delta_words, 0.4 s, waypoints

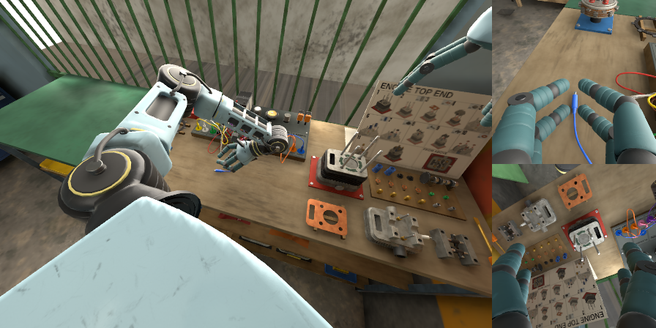R 353 173 272, 0 100 0, -74 0 68, 112, tips 19 -66 131, 19 66 131, -19 66 131, -19 -66 131. L -85 505 383, -83 56 5, 5 0 100, 9, tips 19 12 131, 19 -13 131, -19 -13 131, -19 13 131. Base. Head 43 54. Camera 1404, 0 81 59, 100 0 0

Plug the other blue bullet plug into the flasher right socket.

R right 1 down 1 tipaway 0 L left 8 down 50 tipaway 1 cw 2 tipleft 19 close 1t500500500i500500500m500500500r500501500 B500500500
